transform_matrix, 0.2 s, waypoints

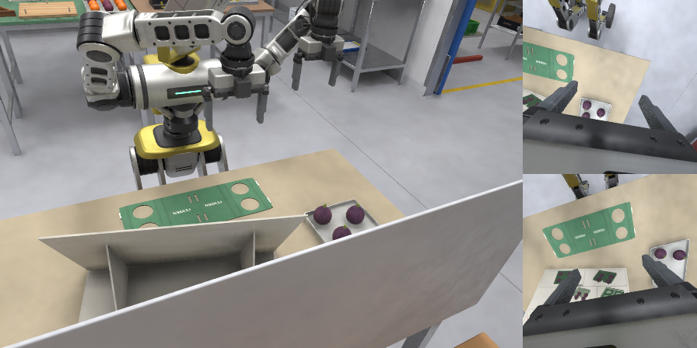R 402 35 277, 0 0 -100, 0 100 0, 110. L 271 312 280, 2 -4 -100, -6 100 -4, 110. Base. Camera 1113 -237 712, -71 35 -61, 39 92 7
right matrix: -1.000 0.000 0.000 0.402 0.000 1.000 0.000 0.035 0.000 0.000 -1.000 0.277; gripper: 0.110
left matrix: -0.998 -0.055 0.020 0.271 -0.056 0.998 -0.036 0.312 -0.018 -0.037 -0.999 0.280; gripper: 0.110
base: 0.000 0.000 0.000

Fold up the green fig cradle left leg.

left matrix: -0.992 -0.119 0.040 0.267 -0.122 0.989 -0.080 0.328 -0.030 -0.084 -0.996 0.273
